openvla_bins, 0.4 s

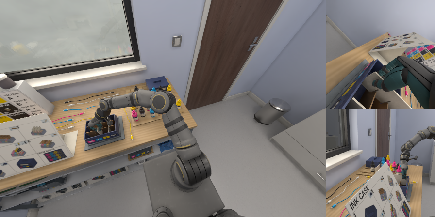R -397 132 667, -9 65 75, -94 20 -28, 0, tips 13 32 105, 21 43 106, 6 43 106. Base. Camera 710, 0 -63 -78

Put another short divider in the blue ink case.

128 133 134 128 128 128 0 128 128 128 128 128 128 128 128 128 128 128 128
